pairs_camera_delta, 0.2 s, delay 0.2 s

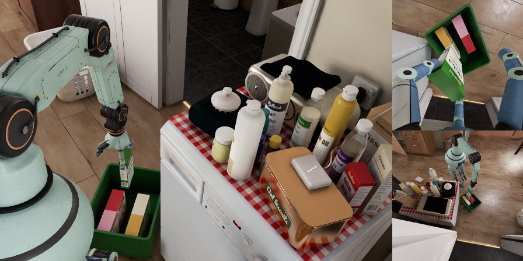R -305 110 1441, -7 71 70, -37 -67 64, 112, tips 0 -48 148, 76 44 142, -46 32 148. Camera 1629, 7 -72 -69

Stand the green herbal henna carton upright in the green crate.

position x=-30 y=+64 z=+76 rotation rx=-0.3 ry=+0.8 rz=-0.2 grip=-15 thumb thumb_x=+0 thumb_y=+11 thumb_z=-1 index index_x=+0 index_y=+0 index_z=+0 middle middle_x=+9 middle_y=-12 middle_z=+0
